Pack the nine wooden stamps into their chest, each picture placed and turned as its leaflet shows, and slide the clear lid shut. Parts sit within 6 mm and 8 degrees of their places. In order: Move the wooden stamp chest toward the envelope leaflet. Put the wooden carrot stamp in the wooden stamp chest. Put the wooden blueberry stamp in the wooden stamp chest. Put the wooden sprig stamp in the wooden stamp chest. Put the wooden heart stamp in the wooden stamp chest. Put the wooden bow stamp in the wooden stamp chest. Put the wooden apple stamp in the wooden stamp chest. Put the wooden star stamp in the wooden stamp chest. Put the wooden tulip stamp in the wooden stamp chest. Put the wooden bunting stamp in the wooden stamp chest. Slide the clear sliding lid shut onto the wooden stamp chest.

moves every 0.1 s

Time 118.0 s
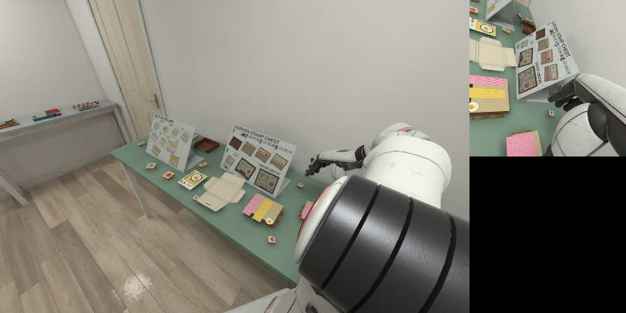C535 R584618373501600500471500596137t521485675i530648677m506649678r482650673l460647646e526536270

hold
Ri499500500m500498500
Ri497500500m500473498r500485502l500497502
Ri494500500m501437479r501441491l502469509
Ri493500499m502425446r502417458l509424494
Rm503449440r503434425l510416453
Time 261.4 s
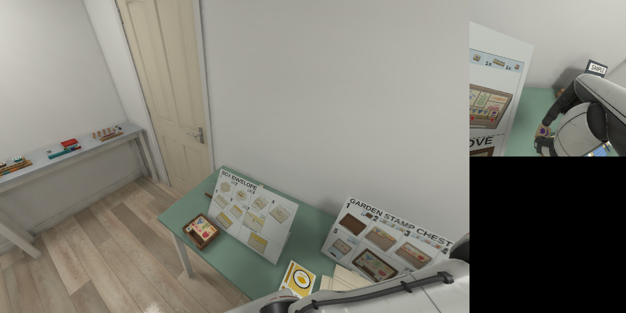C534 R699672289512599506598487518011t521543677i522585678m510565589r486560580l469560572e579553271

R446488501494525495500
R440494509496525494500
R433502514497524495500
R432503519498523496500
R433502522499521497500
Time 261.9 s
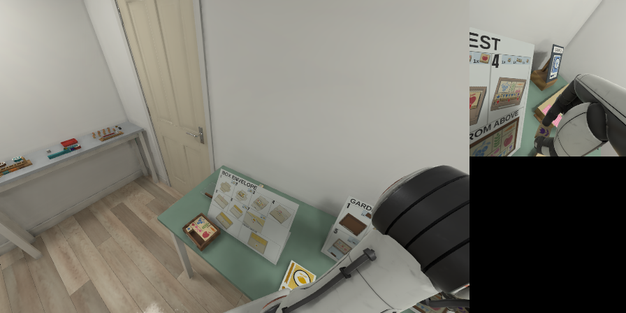C534 R670668294524597496594476477011t521543677i522585678m510565589r486560580l469560572e553540279

R433502524500519498500
R435502525500517500500
R436503526501516501500
R437502526501514502500
R436502527502513503500
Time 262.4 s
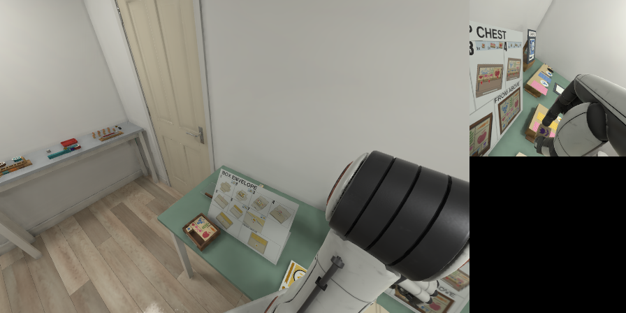C534 R631668308527596489579471445011t521543677i522585678m510565589r486560580l469560572e539537282

R437503526502512503500
R437503526502510504500
R437502526502509504500
R436502526502508504500
R437503525502507505500
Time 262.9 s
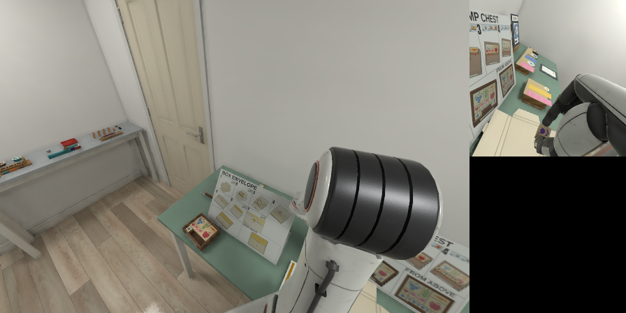C535 R599669320524596487568473432011t521543677i522585678m510565589r486560580l469560572e533537285

R437503525502506505500
R436503525502506505500
R437503524501505505500
R437504524501503505500t502510497i501492498r499501499
R436505524501502505500
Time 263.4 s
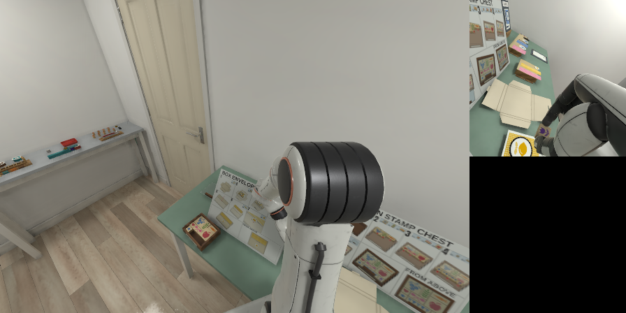C535 R561670333520597486562477425011t522543676i522585678m510565589r486561579l469560572e527539294

R435506523
R434507523
R435508522501500503500
R436508522502499503500
R436508522503498502500
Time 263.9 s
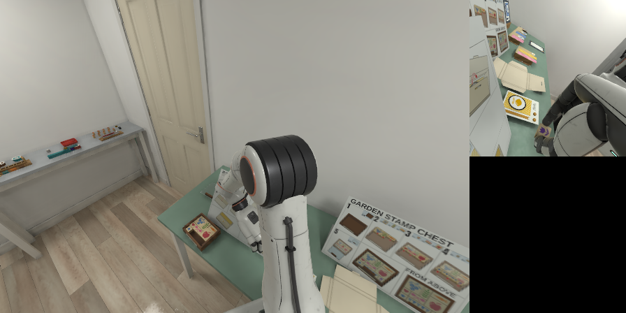C535 R529674344519597487562478425011t522543676i522586678m510565589r485561579l469560572e515544306

R435509521503498502500
R435510520504497501500
R434511519505496501500
R434511518506496501500
R434511518507496501500
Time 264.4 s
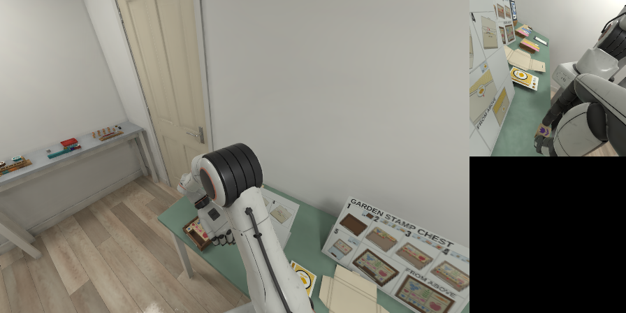C535 R490680355522597496566482427011t522543676i522586678m510565589r485561579l469560572e497554315

R436511518508495501500
R440511516509495501500
R446510514509495502500
R457508511507496502500
R468506507506497502500
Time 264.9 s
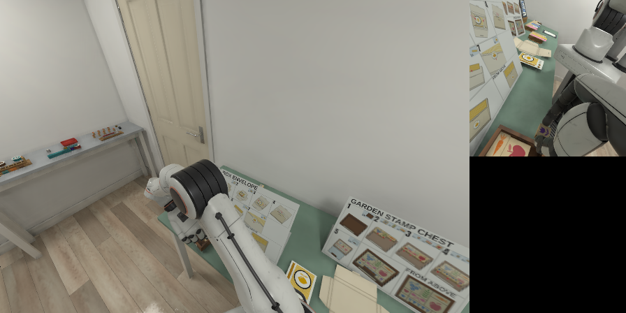C535 R463685363524597509571489430011t522543676i522586678m510565589r485561579l469560572e480566317

R483503504
hold
R500500501501499502500
hold
hold
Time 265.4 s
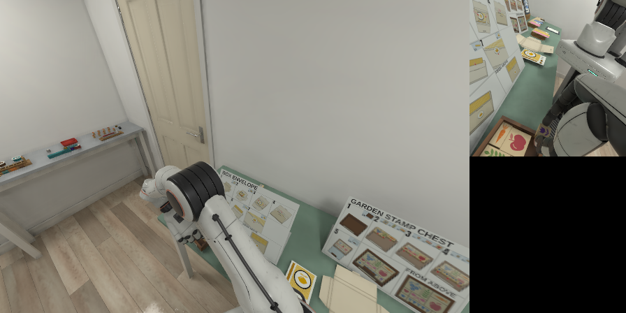C535 R458686364522597513572493431011t522543676i522586678m510565589r485561579l469560572e478567317

Rt500509498 B505504500
B515511500
R499500501 B523518500
B524519499
B516513499
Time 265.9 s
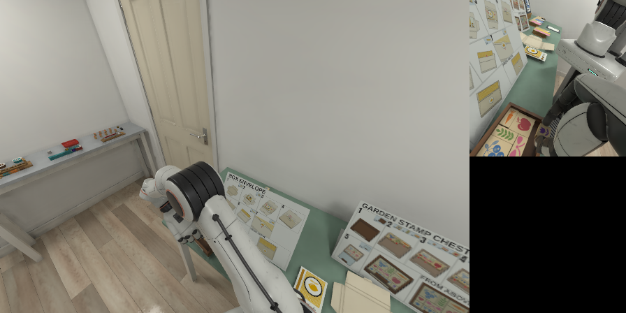C535 R458686364522597513572493431011t522543676i522586678m510565589r485561579l469560572e480567316

hold
hold
hold
hold
hold
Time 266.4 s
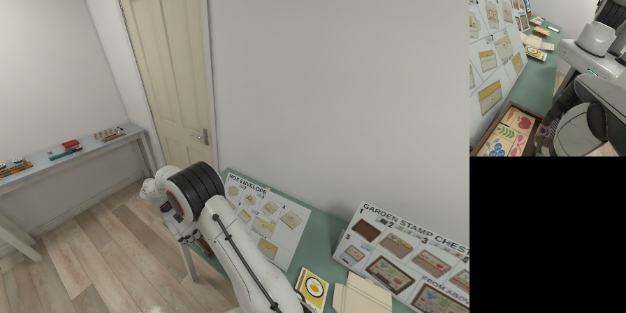C535 R458686364522597513572493431011t522543676i522586678m510565589r485561579l469560572e478567317

hold
hold
R505504497496500503500
R509510495492500505500
R511513494496500499500
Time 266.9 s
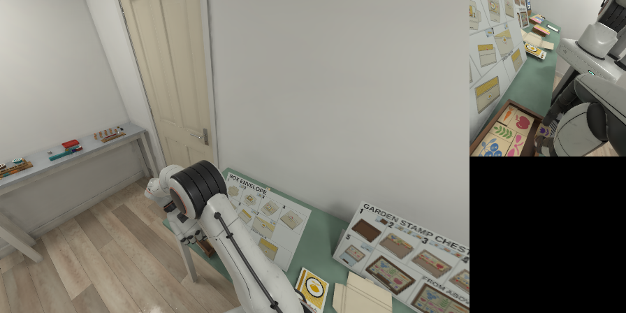C535 R460689363518598506573491432011t522543676i522586678m510565589r485561579l469560572e479567318

R509513492502500493500
R505509494503499493500
hold
hold
hold
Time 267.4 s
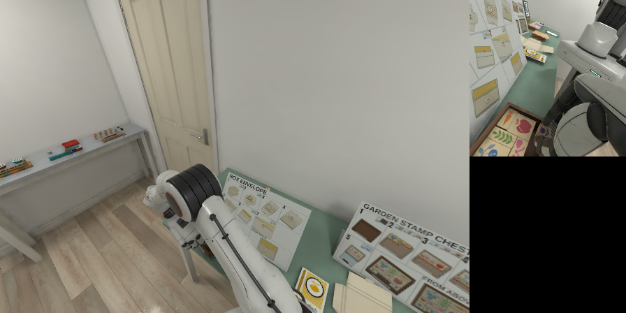C535 R462692361526596509572487432011t522543676i522586678m510565589r485561579l469560572e477570319

hold
hold
R502499498
R503500498
R503500498
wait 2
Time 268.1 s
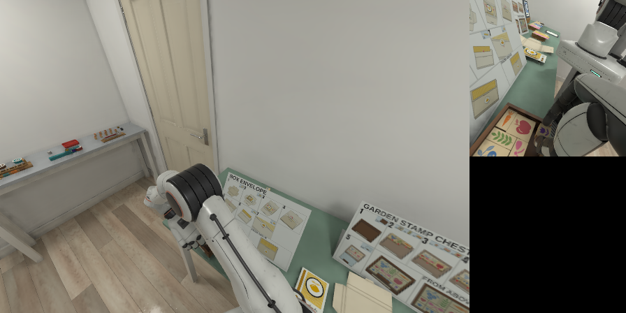C535 R463692361526596509572487432011t522543676i522586678m510565589r485561579l469560572e477570319

hold
R502500500501500501500
R503502501502500502500
R503503501502499502500
R502504500502499502500
R501507500
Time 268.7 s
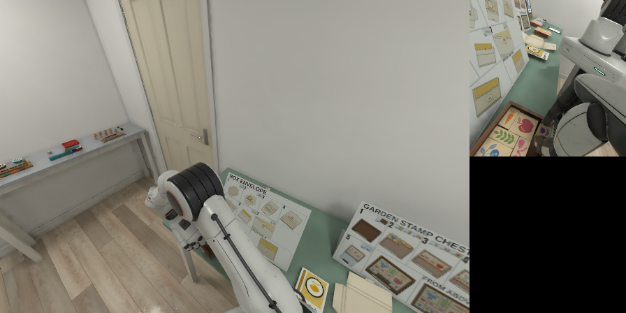C535 R463694362523597512573491432011t522543676i522586678m510565589r485561579l469560572e478569318

R501510499
R502512499
R502511500
R501510500
R501508500
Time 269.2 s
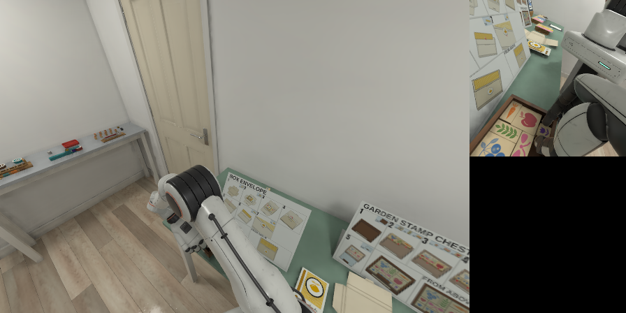C535 R463700362523597512573491432011t522543676i522586678m510565589r485561579l469560572e476572320

R501505499
R502502500
hold
hold
R501499499
hold
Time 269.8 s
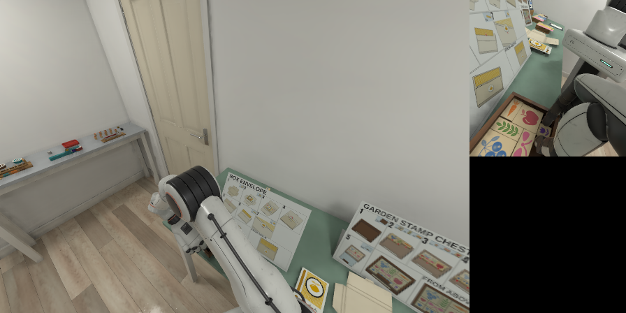C535 R464702362523597513573492432011t522543676i522586678m510565589r485561579l469560572e475573320

Rt500507498i501493498
Rt500502499i500498499
Rt500499500i500501500
Rt500499500i500501500
Rt500498500i500502500
Rt500498500i499502500
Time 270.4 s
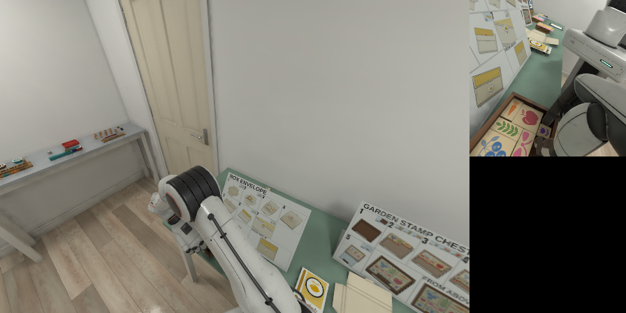C535 R464702362523597513573492432014t521541676i522588678m510565589r485561579l469560572e475573320

Rt500497500i499503500
Rt500499500i499504500m500498506r500498505l501498504
R500499500499500499500t500501500m499500506l500498504
R499499501495500494500i500502500m499499506r501496506l501497508
R497499502490500489500t500500501m500496507r500498507l500499505
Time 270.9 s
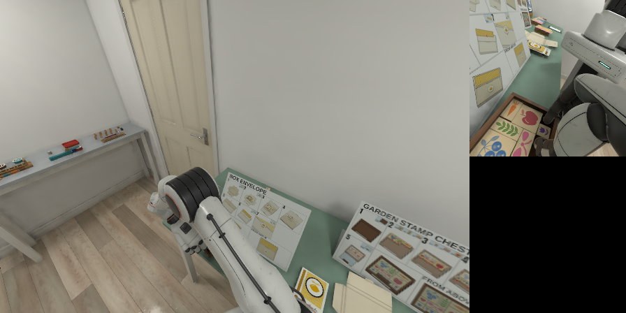C535 R463702362526596509573487433017t521540676i521593678m509563595r486558585l469557577e474576322

R497499503487500487500m500497507r500499506l500501504
R498500503488500486500m500499505r500501505l501500502
R501499500489500486500m500500503r500500503l501500502
R503499496489500487500m500501503r500500503
R506499494493500491500l500499502
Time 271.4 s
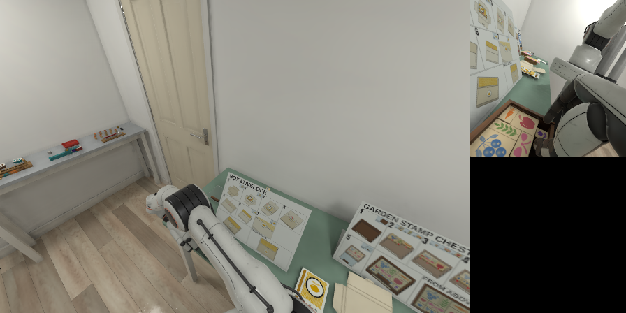C535 R464700361549586487566454440016t521539677i522593678m509560602r486557593l469557582e467597329

R508500493497500495500m499501502
R508499493m499501502l501499501
R508499493l501499501
R507499493
R507499494m500501501
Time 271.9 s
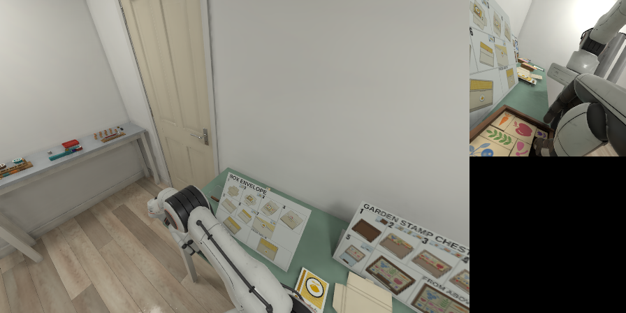C535 R467700358552584485564450441017t521539677i522593678m509561605r486557594l470555585e467596328

R506499495
R505499496501500501500
R504499497501500502500
Rt500502499m499500500
R501497500
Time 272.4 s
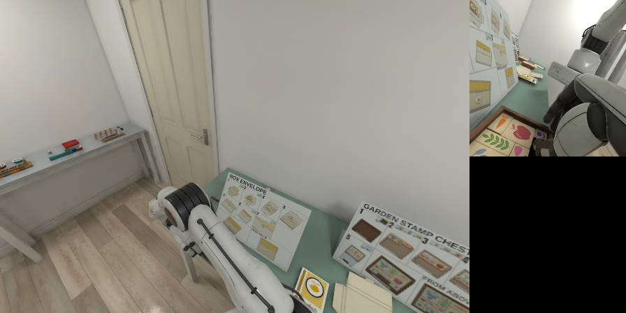C535 R469700356551585486565452441018t521538677i522593678m509562605r486557594l470555585e467593328

R499494502i501500500
R499489501
R500487500
R501491500
Rm499500500
